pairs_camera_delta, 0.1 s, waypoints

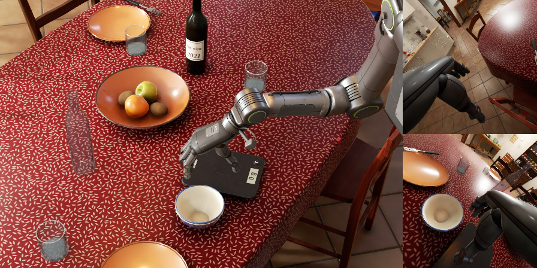R 15 102 1847, -1 72 70, -100 4 -6, 110, tips 18 -25 140, 25 110 149, 5 96 149, -15 100 144, -33 98 130. L -60 495 1236, -1 72 70, 97 -16 18, 114, tips 18 13 147, 25 -124 148, 5 -124 149, -15 -125 145, -33 -123 122. Camera 1482, 1 -72 -70

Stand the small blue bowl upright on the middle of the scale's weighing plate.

R: position x=+0 y=+0 z=+0 rotation rx=+0.3 ry=+0.4 rz=+0.6 grip=-5 thumb thumb_x=+0 thumb_y=+0 thumb_z=+0 index index_x=+0 index_y=-5 index_z=+0 middle middle_x=+0 middle_y=-5 middle_z=+0 ring ring_x=+0 ring_y=-5 ring_z=+0 little little_x=+0 little_y=-5 little_z=+0 | L: position x=+0 y=+0 z=+0 rotation rx=+0.0 ry=-0.1 rz=+0.0
